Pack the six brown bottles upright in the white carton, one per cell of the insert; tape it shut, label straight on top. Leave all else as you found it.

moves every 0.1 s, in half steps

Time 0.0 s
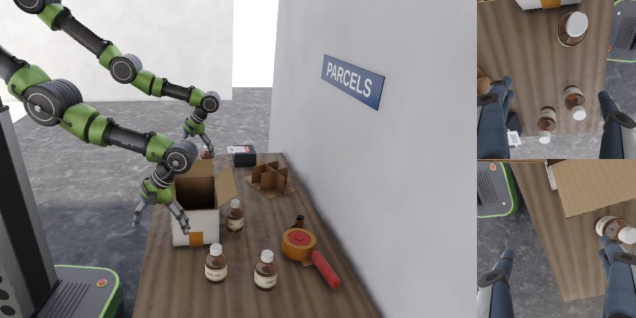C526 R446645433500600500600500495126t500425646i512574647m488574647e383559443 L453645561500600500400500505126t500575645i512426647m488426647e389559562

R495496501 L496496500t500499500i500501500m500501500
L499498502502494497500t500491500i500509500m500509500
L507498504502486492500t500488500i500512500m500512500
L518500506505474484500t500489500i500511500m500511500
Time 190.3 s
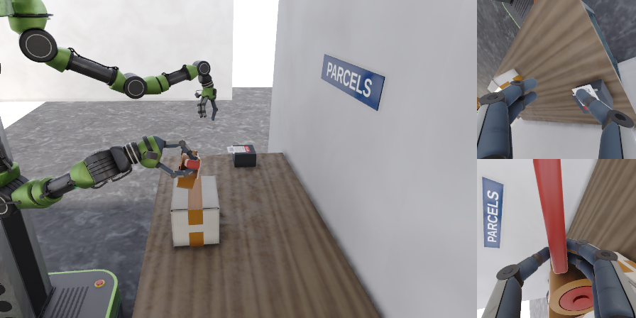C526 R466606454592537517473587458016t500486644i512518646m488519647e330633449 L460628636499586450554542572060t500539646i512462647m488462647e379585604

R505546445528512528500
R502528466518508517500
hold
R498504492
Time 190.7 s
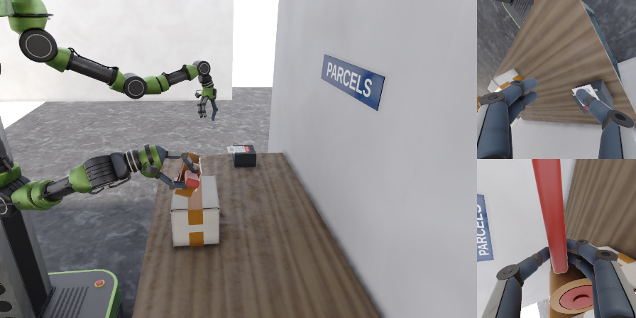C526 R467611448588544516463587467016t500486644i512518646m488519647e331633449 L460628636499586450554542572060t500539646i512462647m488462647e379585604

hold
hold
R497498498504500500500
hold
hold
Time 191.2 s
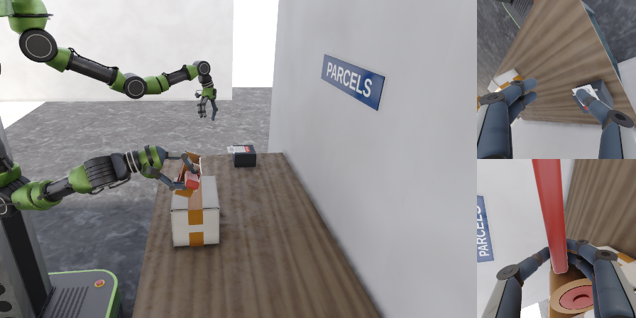C526 R467611448588544517463587468016t500486644i512518646m488519647e331633449 L460628636499586450554542572060t500539646i512462647m488462647e379585604

hold
Rt500523489m500476489
hold
hold
R497498501
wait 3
R497496498 L497496498
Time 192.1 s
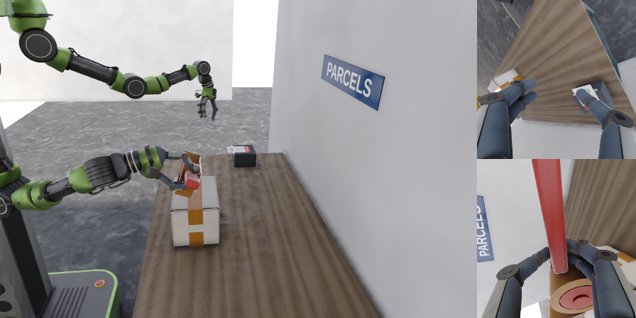C526 R467612448588544517463587468016t500486644i512518646m488519647e331633449 L460628636499586450554542572060t500539646i512462647m488462647e379585604

R497486498e503490499 L497486498e502484501
R497470498e503472499 L497470498e502468501
R497450498e504456500 L497450498e503450502
R497436498e505446499 L497436498e503438502
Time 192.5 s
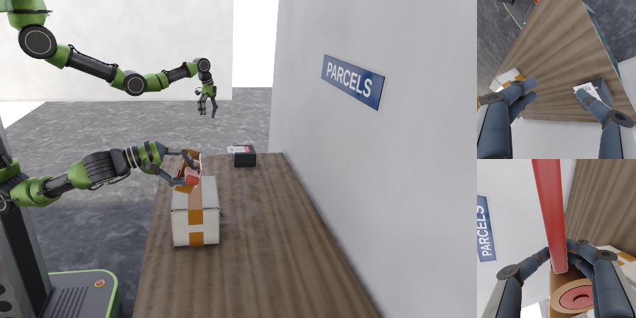C526 R467607448588544517463587468016t500486644i512518646m488519647e331630449 L460624636499586450554542572060t500539646i512462647m488462647e379582604

R497430498e508442498 L497430498e503434502
R497432498e505440499 L498434499e503434502
R497446498e502440501 L498446499e502436501
R497464498
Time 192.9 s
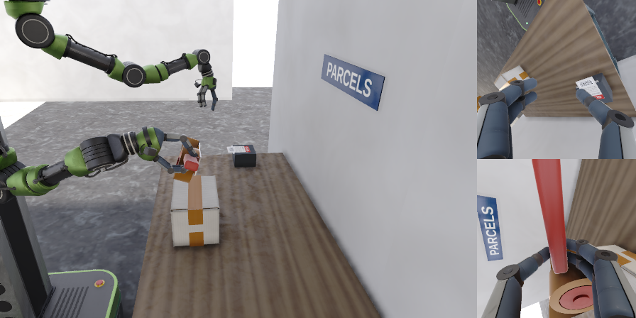C526 R467597448588544517463587468016t500486644i512518646m488519647e332621448 L460614636499586450554542572060t500539646i512462647m488462647e379573604

hold
hold
R498496499
hold
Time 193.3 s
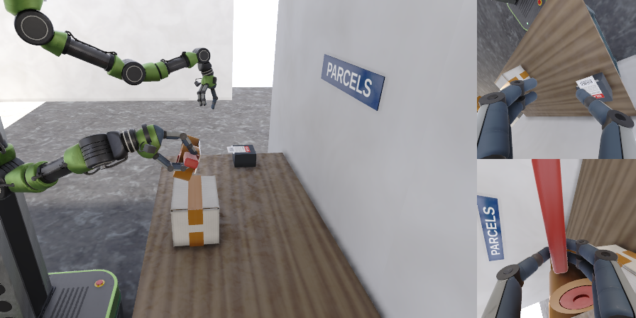C526 R467596448588544517463587468016t500486644i512518646m488519647e331618449 L460613636499586450554542572060t500539646i512462647m488462647e379570604

hold
hold
hold
B504499500
Rt500522490m500475488 B511497500
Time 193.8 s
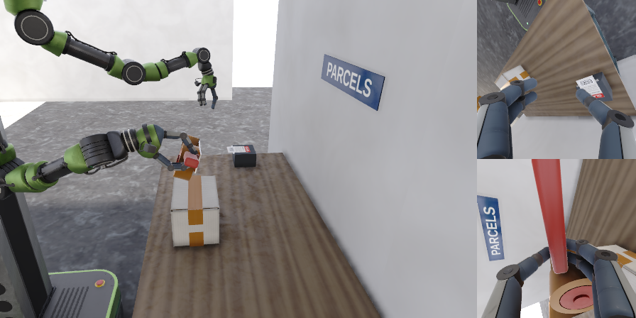C526 R467596448588544517463587468016t500486644i512518646m488519647e332618448 L460613636500586450555542572060t500539646i512462647m488462647e379570604

B520495500
L504500498 B527493500
B535492500
B541490500
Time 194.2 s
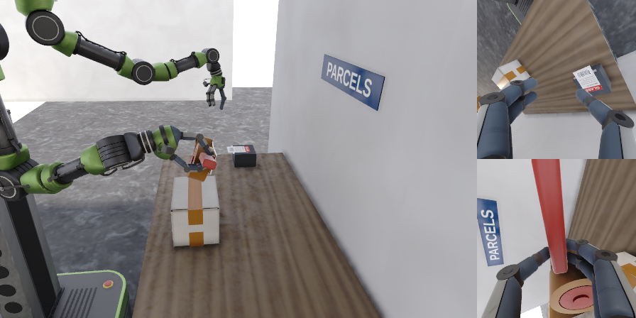C526 R478596447588544517463587468016t500485644i512518646m488518647e343618447 L471613635499586450554542572060t500539646i512462647m488462647e390569603

B546489500
B550488500
B553487499
B555486499
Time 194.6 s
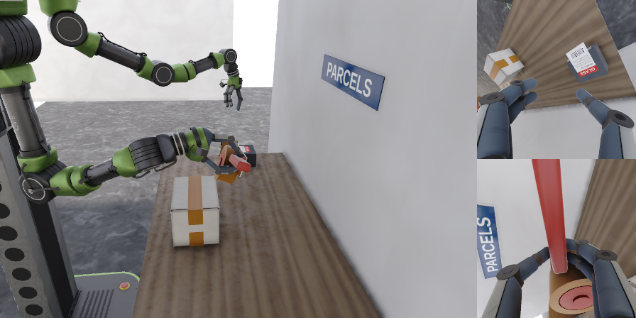C526 R502596445588544517463587468016t500485644i512518646m488518647e364618446 L495613633499586450555542572060t500539646i512462647m488462647e411570601

B556486500
B555487500
B553487500
B550488500
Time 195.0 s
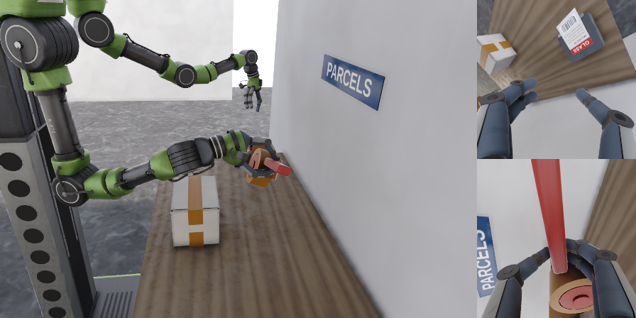C526 R526597442588544517463587468016t500485644i512518646m488518647e387618443 L519613630499586450554542572060t500539646i512462647m488462647e435570599

B546489500
B540491500
B534492500
B527493500
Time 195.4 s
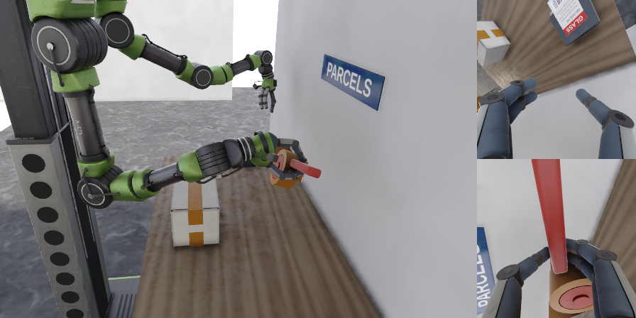C526 R542597441588544517463587468016t500485644i512518646m488518647e405618442 L536613629499586450554542572060t500539646i512462647m488462647e452570597

B519495500
B511497500
hold
hold
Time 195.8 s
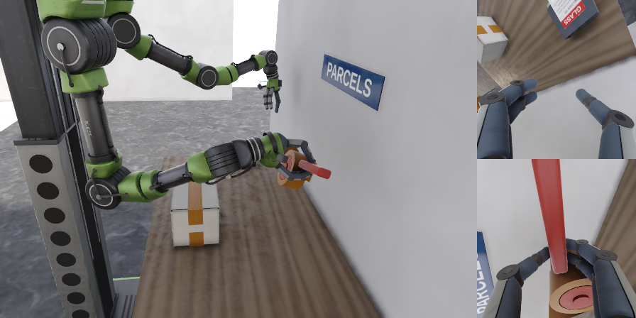C526 R546596440588544517463587468016t500485644i512518646m488518647e410618441 L540613628499587450554542572060t500539646i512462647m488462647e458570596

hold
hold
hold
hold
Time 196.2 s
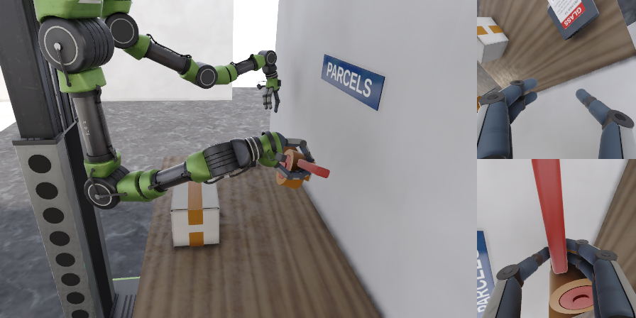C526 R546596441588544517463587468016t500485644i512518646m488518647e410618441 L539613629499586450555542572060t500539646i512462647m488462647e458570597

hold
hold
hold
R496508500503500490500
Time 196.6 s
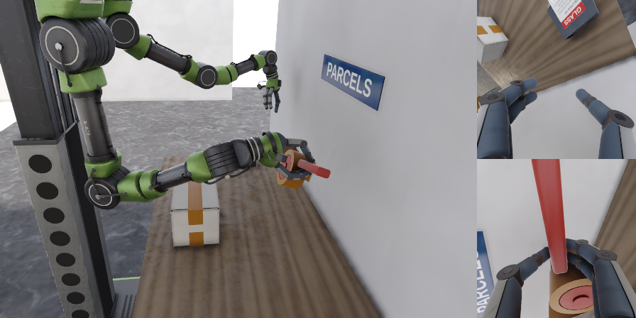C526 R546596441588544517463587468016t500485644i512518646m488518647e410618441 L539613629499586450555542572060t500539646i512462647m488462647e458570597

R497520501505500480500
R497536501507500469500
R497544498506500462500
R496550495508500458500
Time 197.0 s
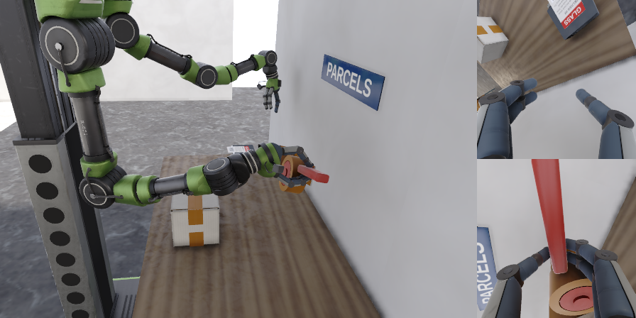C526 R546602441594529519477593470016t500485644i512518646m488518647e407618442 L539613629499586450555542572060t500539646i512462647m488462647e458570597

R496568495510502452500
R497588493510502448500t500522491m500475487
R497614489509506457500
R499632486507506476500
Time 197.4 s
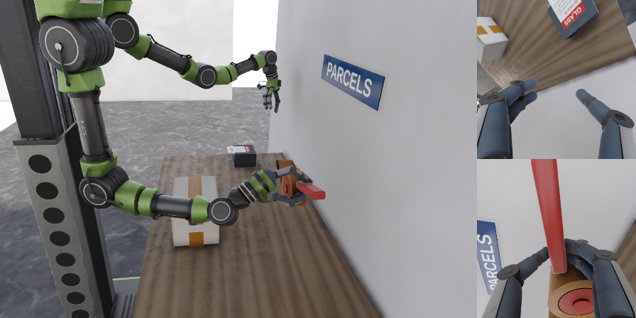C526 R546616441598505519501597474016t500484645i512517646m488518646e407618442 L539613629499586450555542572060t500539646i512462647m488462647e458570597

R498634487501506510500
R499620495496502542500
R497598498494500561500
R497582498493500566500
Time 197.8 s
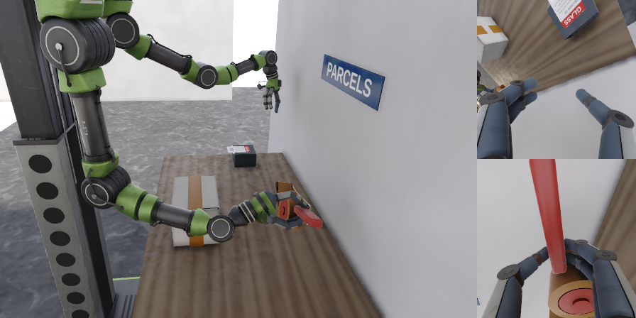C526 R547634441596519518486595472016t500484645i512517646m488518646e408618442 L539613628499587450555542572060t500539646i512462647m488462647e458570597

R496574495494502553500
R497578493497504536500
R499586495499502521500
R498592496
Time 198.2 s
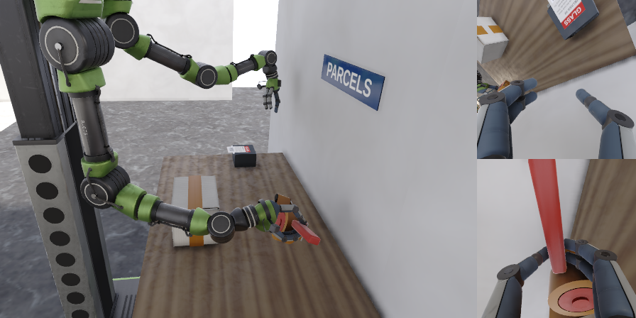C526 R546649440589542516464588469016t500484645i512517646m488518646e407618442 L539613629499586450555542572060t500539646i512462647m488462647e458570597

R501590498502500508500
R505588499500500512500
R517574503499500525500
R532554505497500540500
